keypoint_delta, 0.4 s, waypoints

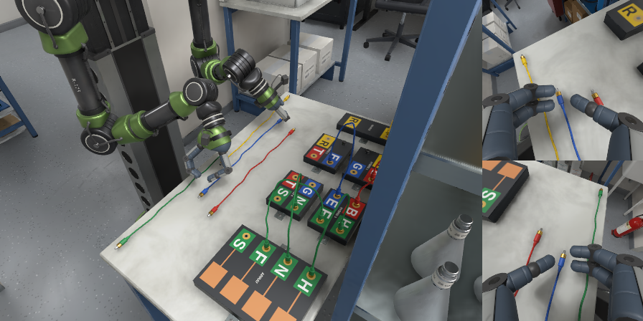R -148 628 597, -34 75 -57, -94 -21 29, 20, tips 0 -19 129, 12 18 130, -12 18 131. L 96 630 904, 46 77 44, 42 25 -87, 20, tips 0 19 130, 12 -18 131, -12 -18 130. Base. Camera 689, -5 69 73, 100 7 0

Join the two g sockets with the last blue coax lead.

R503536507496490488489477481t500500500i500500500m500500500 L491536504514482518521477510t500500500i500500500m500500500 B500500500
